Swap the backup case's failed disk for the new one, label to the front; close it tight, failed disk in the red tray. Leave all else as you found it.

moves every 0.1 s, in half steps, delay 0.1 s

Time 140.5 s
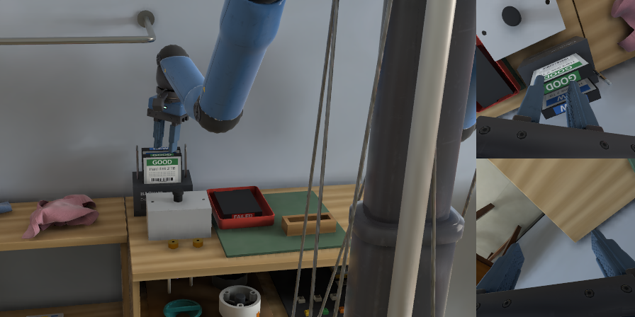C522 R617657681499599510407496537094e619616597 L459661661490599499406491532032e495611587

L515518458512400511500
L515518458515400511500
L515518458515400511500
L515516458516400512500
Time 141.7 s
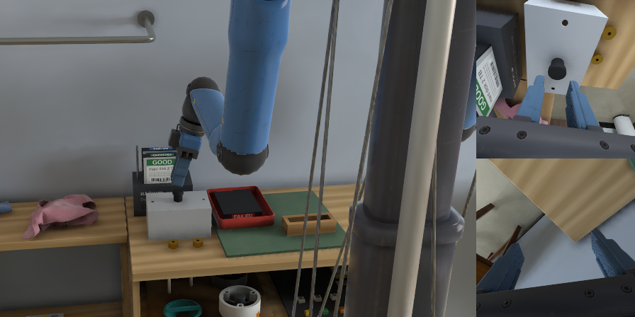C522 R617657681499599510407496537094e619616597 L468673636472596495515499401032e507622562

L498500499500500500500
hold
L500500500500500500510
L500510500
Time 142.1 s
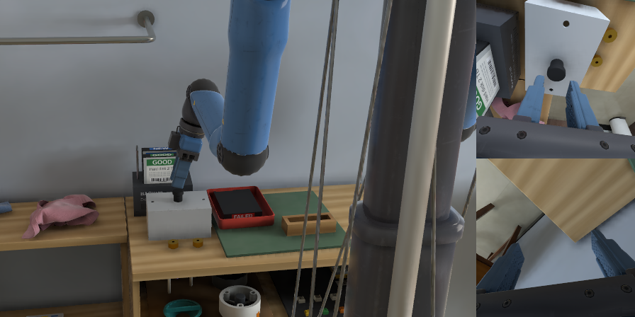C522 R617657681499599510407496537094e619616597 L468673636473596496516500401032e507623562

L500520500
L500530500
L499534502
L500530500
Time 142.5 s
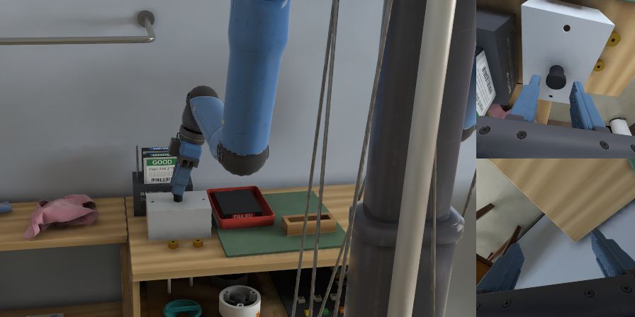C522 R617657681499599510407496537094e619616597 L468679636473596495516500401042e507623562

L500522500
L500512500
hold
L500500500
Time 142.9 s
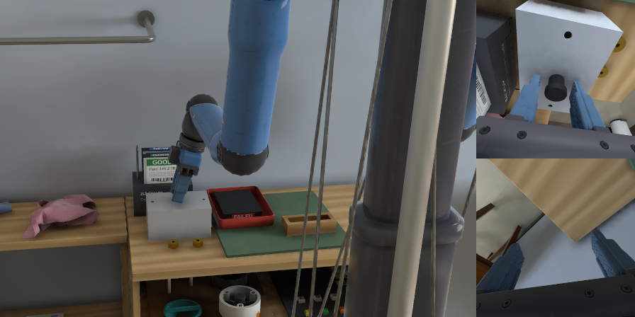C522 R617657681499599510407496537094e619616597 L468683636473596495516500401042e507623562

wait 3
L501500498500500500468
hold
L500498500
hold
hold
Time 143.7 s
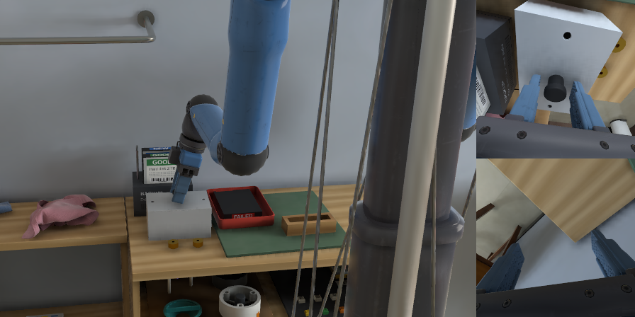C522 R617657681499599510407496537094e619616597 L468683636473596495516500401042e507623562

hold
hold
hold
L500490500
